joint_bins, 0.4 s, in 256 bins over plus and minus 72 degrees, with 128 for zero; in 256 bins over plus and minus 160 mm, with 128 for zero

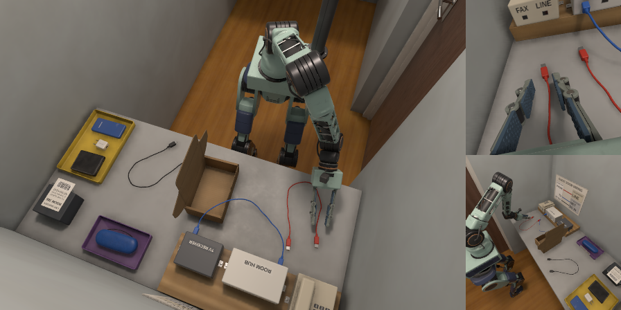R joints -17 56 26 123 37 -62 157, 538 272 56, 81 10 -58, 12 -99 -1, 36. Torso joints 388. Base. Camera 888 78 1173, -42 -14 -90, -26 97 -3

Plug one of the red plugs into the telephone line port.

129 136 125 116 125 131 125 66 128 128 128 128
